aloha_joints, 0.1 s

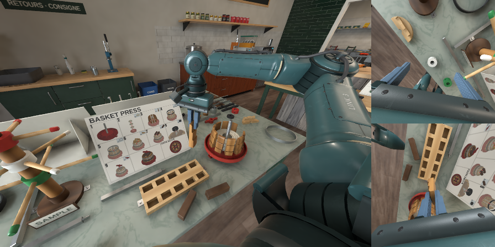R joints 124 57 -111 110 110 -92 -70, 415 -262 266, 1 0 -100, 87 49 1, 11. L joints 135 86 -117 117 -78 105 -105, 339 399 254, 0 0 -100, 68 -74 0, 110. Torso joints 403. Base. Camera 105 -45 529, 71 -42 -57, -51 -86 0
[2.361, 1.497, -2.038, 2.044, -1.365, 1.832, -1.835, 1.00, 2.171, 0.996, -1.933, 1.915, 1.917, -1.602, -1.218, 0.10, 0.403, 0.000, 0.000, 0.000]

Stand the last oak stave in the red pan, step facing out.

[2.361, 1.496, -2.038, 2.044, -1.366, 1.832, -1.835, 1.00, 2.209, 1.118, -1.893, 1.836, 1.898, -1.750, -1.539, 0.00, 0.403, 0.000, 0.000, 0.000]
